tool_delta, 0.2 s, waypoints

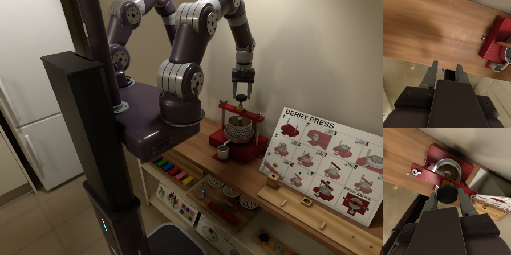R 207 452 985, 0 100 1, 99 0 -17, 52. L -65 506 1144, 1 100 1, 74 0 -67, 45. Base. Camera 1539, -2 53 85, 100 4 0

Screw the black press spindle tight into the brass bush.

R500500502500500559499 L500500500500500500500 B500500500
